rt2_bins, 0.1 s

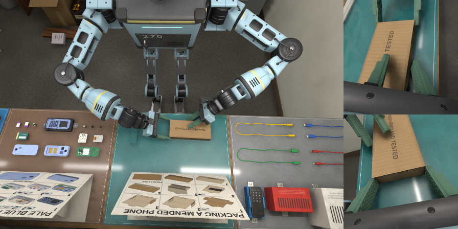R 519 28 18, 5 83 -56, 100 -6 1, 84. L 488 137 34, 30 -72 -62, -89 2 -45, 40. Base. Camera 816 50 932, -38 -1 -93, -1 100 0

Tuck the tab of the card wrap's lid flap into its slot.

0 128 128 128 128 128 128 83 129 128 129 128 130 128 174 128 128 128
